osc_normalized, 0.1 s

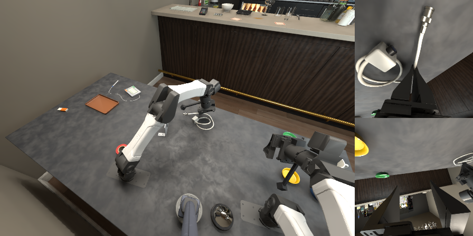R 289 -307 115, 79 11 -61, -11 99 3, 75. L 521 43 22, 27 -18 -95, 95 23 22, 4. Camera -85 21 643, 64 18 -75, 27 -96 0

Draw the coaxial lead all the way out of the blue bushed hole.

[0.000, 0.000, 0.000, 0.000, 0.000, 0.000, -1.00, 0.002, -0.011, 0.000, -0.004, -0.003, 0.001, 1.00]
